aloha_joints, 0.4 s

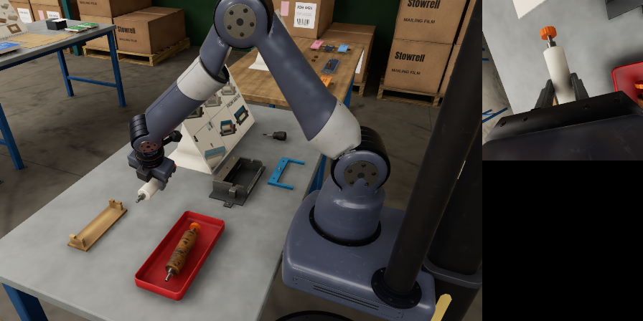R joints -13 46 88 -36 41 -49, 566 29 97, 25 -34 -91, -97 -2 -25, 35. Torso joints 589. Base. Camera 47 678 684, 32 -78 -54, -92 -38 1
[-0.228, 0.810, 1.534, -0.626, 0.722, -0.859, 0.32, 0.589, 0.000, 0.000, 0.000]

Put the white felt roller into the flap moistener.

[-0.072, 0.680, 1.770, -0.686, 0.606, -0.922, 0.00, 0.589, 0.000, 0.000, 0.000]
